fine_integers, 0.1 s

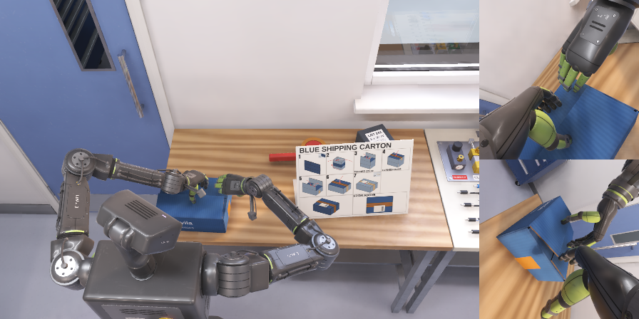R 498 -165 936, 51 2 -86, 6 100 6, 96, tips 15 -13 123, 21 100 126, 4 107 125, -13 106 121, -28 103 103. L 477 -38 950, 0 0 -100, -91 40 0, 59, tips 14 -8 125, 21 -82 125, 4 -83 125, -12 -82 122, -27 -84 109. Base. Camera -436 -344 2331, 61 9 -79, 6 -100 -7
49798,-16528,93601,1023,26097,620,9600,1485,-1255,12288,2074,9965,12591,398,10656,12514,-1287,10628,12116,-2778,10282,10310,47747,-3789,95017,-17125,26311,33,5945,1368,-792,12455,2078,-8154,12543,395,-8321,12491,-1248,-8248,12173,-2735,-8432,10899,0,0,0

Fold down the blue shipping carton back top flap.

49831,-16842,92148,912,26251,-74,8593,1481,-1274,12357,2547,9092,12777,403,10644,12517,-1284,10644,12111,-2821,10437,10193,47982,-3875,93105,-17105,26263,-65,5948,1521,-924,12471,2068,-8357,12555,394,-8335,12483,-1248,-8446,12173,-2734,-8625,10899,-1,-3,-1
